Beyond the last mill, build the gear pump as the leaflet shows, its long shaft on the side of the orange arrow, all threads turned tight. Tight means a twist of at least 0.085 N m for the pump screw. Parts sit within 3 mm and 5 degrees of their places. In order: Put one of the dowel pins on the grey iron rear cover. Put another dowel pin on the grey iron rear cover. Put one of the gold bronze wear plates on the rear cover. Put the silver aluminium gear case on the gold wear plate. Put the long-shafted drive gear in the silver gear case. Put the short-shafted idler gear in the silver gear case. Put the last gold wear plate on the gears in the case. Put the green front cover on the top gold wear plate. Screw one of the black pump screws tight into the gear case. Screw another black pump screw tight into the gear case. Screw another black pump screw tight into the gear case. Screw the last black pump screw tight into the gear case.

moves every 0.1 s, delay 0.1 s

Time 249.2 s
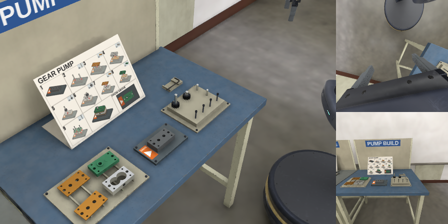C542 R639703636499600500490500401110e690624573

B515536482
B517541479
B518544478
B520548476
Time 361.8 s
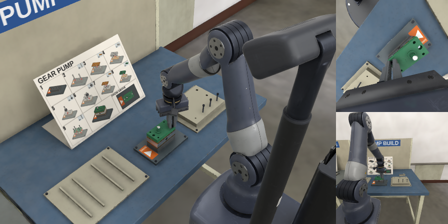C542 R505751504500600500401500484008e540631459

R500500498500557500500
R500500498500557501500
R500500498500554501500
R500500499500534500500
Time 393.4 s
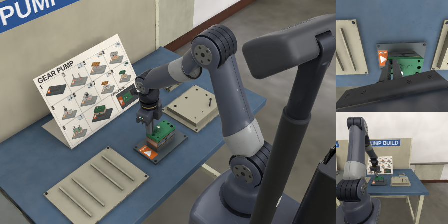C542 R485751496501600500547500588008e530634458

hold
R500499499500476500510
R500499500499453500506
R500499500499444500500
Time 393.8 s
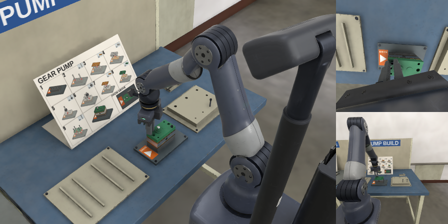C542 R485751496501600500516500599014e530634457

R501500500500443500500
R501500500500444501500
R501499500499444500500
R501499500500444500500
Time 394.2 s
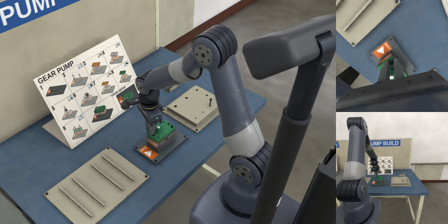C542 R485751496501600500437500578014e530634457

R501500500500444500500
R501500500499445500500
R501499500499444500500
R501499502500444500500
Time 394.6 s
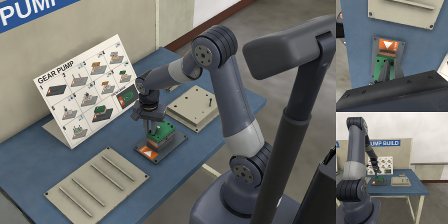C542 R485751496500600500401500516014e530634457

R501500500500444500500
R500500500500444500500
R501499500500444500500
R501499500500444500500
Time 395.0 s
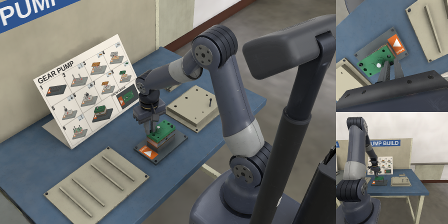C542 R485751496500600501422500437014e530634457

R501500500499444500500
R501500500499444500500
R501499500500445500500
R501499500500444500500
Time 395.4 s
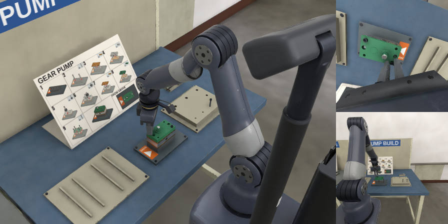C542 R485751496500600500495500400014e530634458

R501499499500444500500
R501500500500444500500
R500499500499444500500
R500499500499444500500
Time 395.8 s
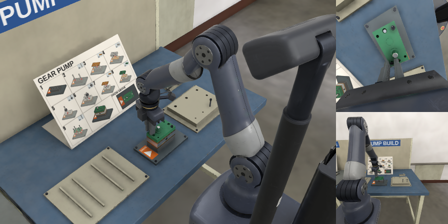C542 R485751496500600500577500437014e530634458

R501500500500444501500
R501500500500444501500
R501499502500444500500
R501500500500445500500
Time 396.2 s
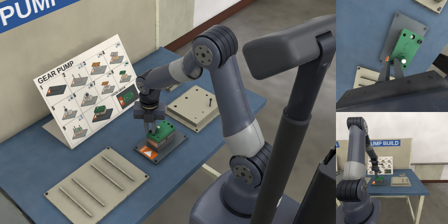C542 R485751496500600499600500505014e530634458

R501500499500453500486
R501499500500490500500
R500499500500532501500
R500499500500552501500
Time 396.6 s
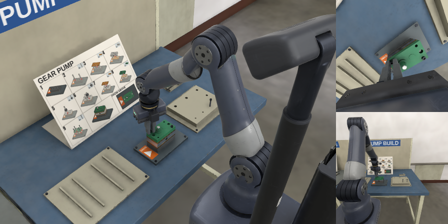C542 R485751496500600499595500531009e530634458

R500499500500556500500
R500499500501556500500
R500499500501556500500
R501499500500556500500
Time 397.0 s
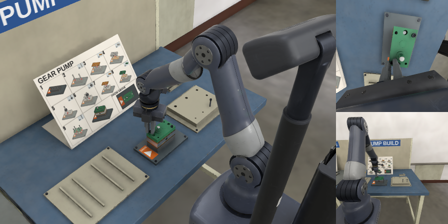C542 R485751496500600500586500450009e530634457

R501499500500555500500
R501499500500555500500
R501499500500555500500
R501499500500556500500
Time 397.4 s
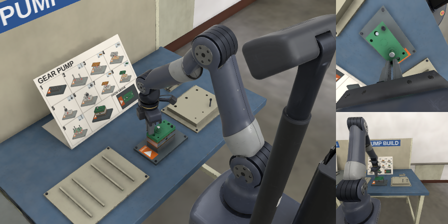C542 R485751496500600500532500405009e530634458

R501499500500556500500
R501499499501556500500
R501499499501555500500
R501499499500555500500
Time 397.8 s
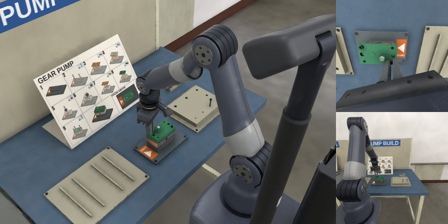C542 R485752497500600501442500418009e530633457

R501499499500556500500
R501499499500555500500
R501499499500556500500
R501499499500556500500
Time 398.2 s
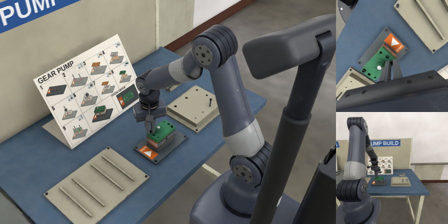C542 R485752497500600501401500488009e530634457

R501499499500556500500
R500499499500555500500
R500499499500556500500
R500499499501556500500
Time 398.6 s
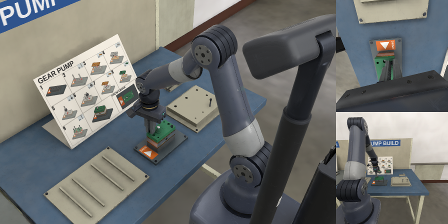C542 R485752497501600500425501566009e530634458

R500499499501555500500
R500499499500555501500
R500499499500556501500
R500499499501555500500
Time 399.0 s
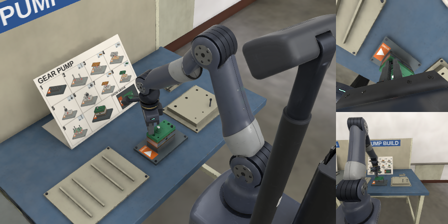C542 R485752496501600500488500599009e530634458

R499499499501551500500
R499499499500532500500
R500499500500512501500
hold
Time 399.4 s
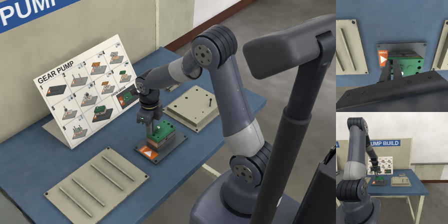C542 R485752496501600499546500589009e530634458

hold
R500499500500477500510
R500499500500454500505
R500499500500444500500
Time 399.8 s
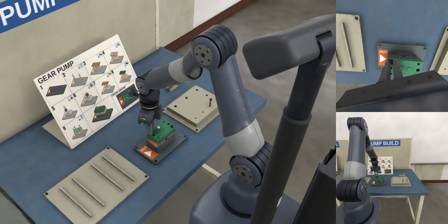C542 R485751496501600500515500599018e530634458

R501499500500444500500
R501499500499444500500
R501499500499444500500
R501500500499444500500
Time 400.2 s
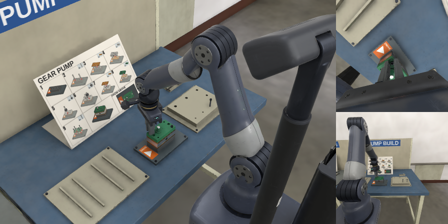C542 R485751496501600500437500577014e530634457

R501500499500444501500
R501500500500444501500
R501499500500444500500
R501499502500445500500
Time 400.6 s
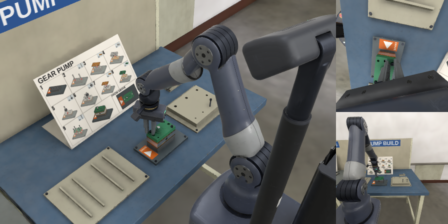C542 R485751496500600501400500505014e530633457

R501500500499445500500
R501500500500444500500
R500499500500444500500
R500499501500444500500
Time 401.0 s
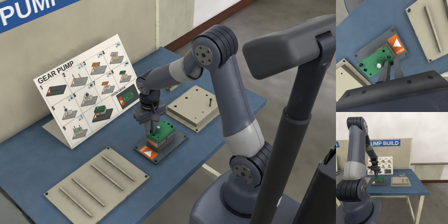C542 R485752496500600500422500437013e531633457

R500499502500444500500
R501500500500444500500
R501499499500444500500
R501499499500444500500
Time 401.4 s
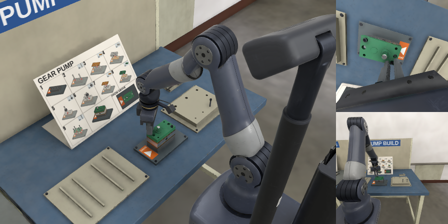C542 R485751496500600500494500400014e530634458

R501499500500444500500
R501500500500444500500
R501500500500444500500
R501500500500444500500
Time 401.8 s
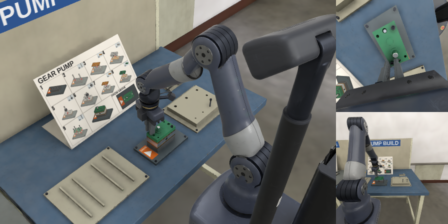C542 R485751496500600500570500429014e530634457

R501499500499444500500
R501499500499444500500
R501499502500444501500
R501500501500443501500
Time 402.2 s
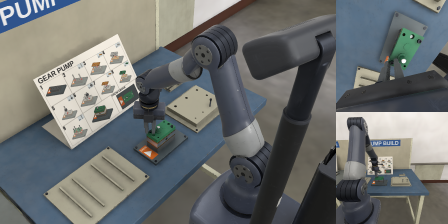C542 R485751496500600499599500515014e530634458

R500499500500451500486
R500499500500488500500
R501500500501528500500
R500500499501548500500
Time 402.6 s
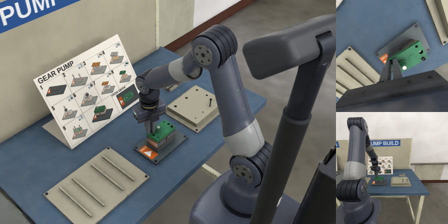C542 R485751496500600500594500534008e530634458

R500500500500552500500
R500500500500552501500
R500500500500551500500
R500500500500551500500
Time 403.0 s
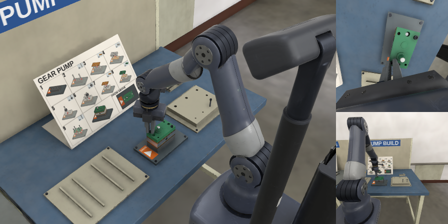C542 R485751496500600499591500459008e530634458

R500500500501550500500
R500500500501551500500
R500500500500551500500
R500500499500551500500
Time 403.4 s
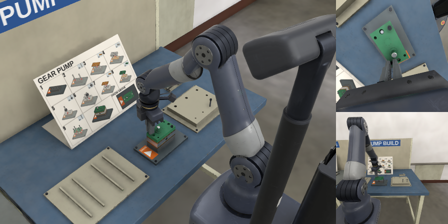C542 R485751496500600500546500411008e530634457

R500500499500547500500
R501500499500530501500
hold
R501500499500502500500
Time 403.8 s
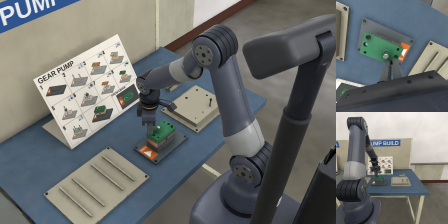C542 R485751496499600500494500400008e531633457

hold
hold
R500500499500522500500
R500500499500546500500
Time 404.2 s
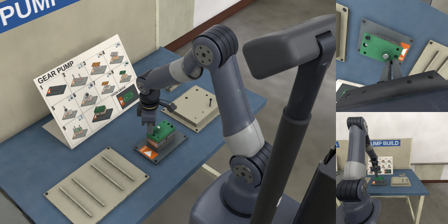C542 R485751496500600500481500402008e531633457

R501500499500556500500
R501500499500556500500
R501499499500556500500
R500499499500556500500
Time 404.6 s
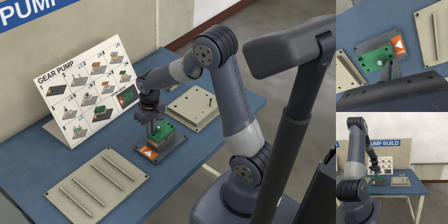C542 R485751496500600501421500439008e530633457

R500499499500557500500
R500500500500556500500
R500500500501557500500
R500500500501552500500
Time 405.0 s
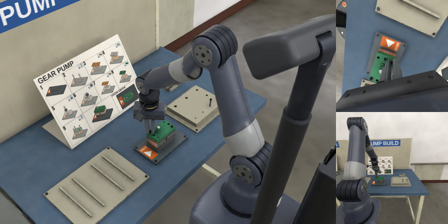C542 R485751496501600500404501528008e530634457

R500500500501532501500
R501499500500513501500
hold
hold
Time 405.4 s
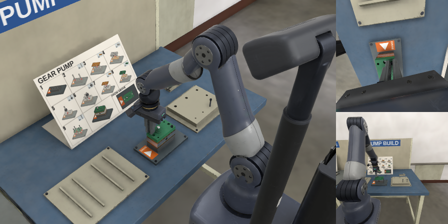C542 R485751496500600500416500554008e531633457

R501499500500513499500
R501499500500524499500
R501499500500529500500
R501500500500530500500
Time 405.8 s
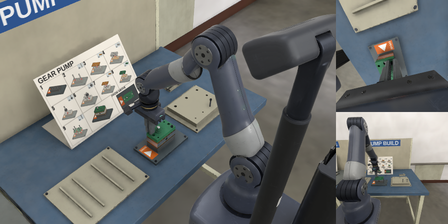C542 R485751496501600500430500571009e530634457

R501500500500529500500
R501500500500529500500
R501500500500529500500
R501500499500529500500
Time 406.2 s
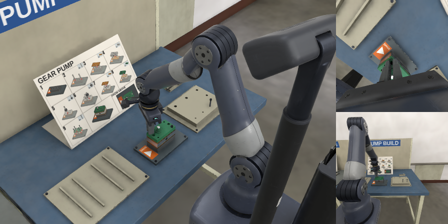C542 R485751496500600500472500596008e530634458

R501500499500529500500
R501499499500527500500
R501499499500517500500
R501499499500507500500
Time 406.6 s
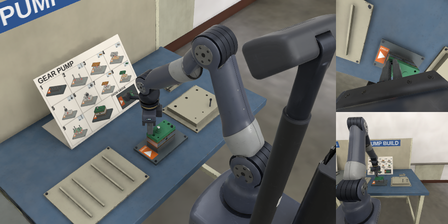C542 R485751496500600500507500600008e530634457

hold
hold
R501499499500500500510
R501499499500500500506
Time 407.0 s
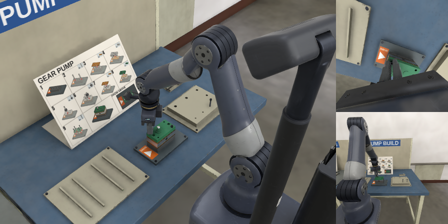C542 R485751496500600500508500600008e530634457

hold
hold
R501499500
R501491500
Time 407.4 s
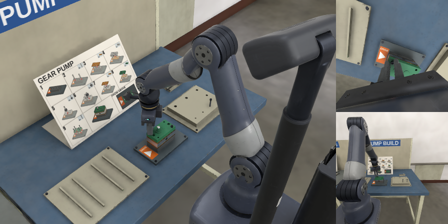C542 R485751496500600500508500600014e530634457

R502482501500498500500
R507477506500489500500
R515477513500479500509
R525485522500469500500
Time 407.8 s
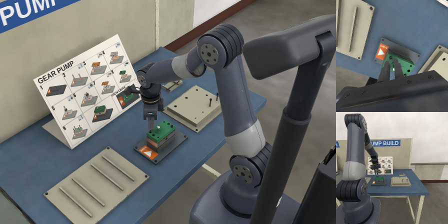C542 R488743499500600500492500600017e536631455

R533494528499462500500
R536499531499459500500
R537500532500458500500
R537500531500458500500
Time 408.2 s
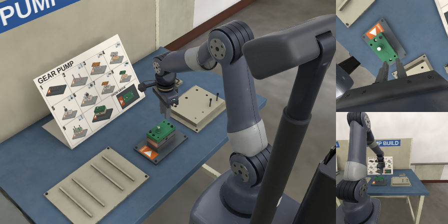C542 R501741510500600500444500583023e540630458

R537500531500458500500
R537500531501459500500
R537500531501459499500
R537499531500458499500
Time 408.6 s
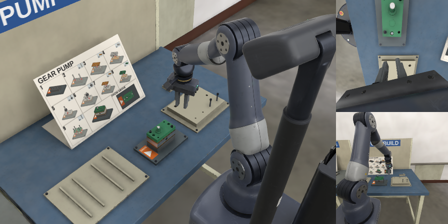C542 R519741525500600500404500528023e547631465

R537500531500458500500
R536500531500459500500
R536500531500458500500
R536500531500458500500
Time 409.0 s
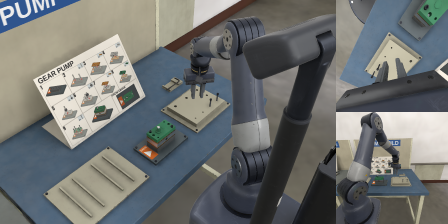C542 R535741539499600500406499466023e553634473

R534503529501460500500
R526511522501465500500
R518520514500470499500
R509522507500480499500
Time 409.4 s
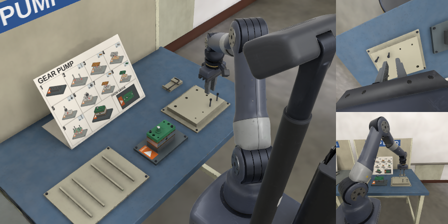C542 R546746549499600500436499423023e557639481

R503518502501489500500
R500510499501495500500
hold
hold
